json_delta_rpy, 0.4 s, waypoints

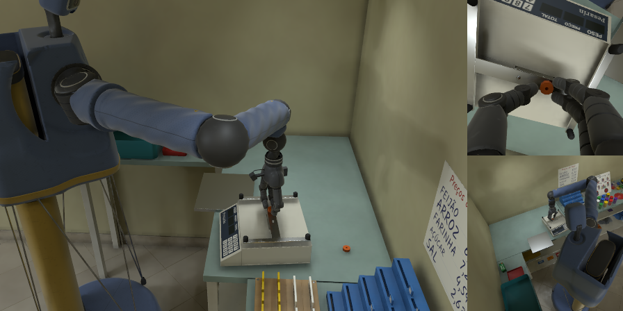R 604 -485 131, 1 0 -100, 19 98 0, 24, tips 0 -24 176, 15 23 178, -15 23 178. Base. Camera -79 -1553 1048, 39 78 -49, 89 -45 -1

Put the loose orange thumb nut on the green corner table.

{"arm": {"position": {"x": -0.8, "y": 0.6, "z": 0.6}, "rotation": {"roll": 0.1, "pitch": 0.0, "yaw": -44.2}, "thumb": {"thumb_x": 0.0, "thumb_y": -0.6, "thumb_z": -0.1}, "index": {"index_x": 0.0, "index_y": -0.1, "index_z": 0.1}, "middle": {"middle_x": 0.0, "middle_y": 0.1, "middle_z": -0.1}}, "base": {"forward": 0.2, "left": -0.1, "turn_left": 0.0}}
